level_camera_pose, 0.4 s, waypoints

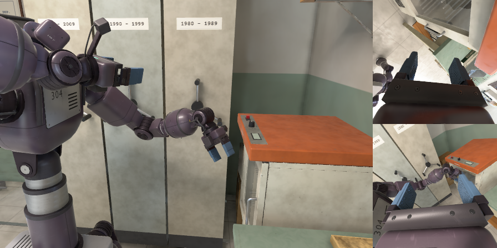R -161 60 651, 52 7 85, 83 21 -52, 94. L 148 418 919, 45 82 -37, 55 -57 -60, 70. Camera 1389, 0 30 95, 100 0 0
R460515413552507585583521448094 L537605480545582463555443440070

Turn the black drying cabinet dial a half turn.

L551573501519596479546472415070
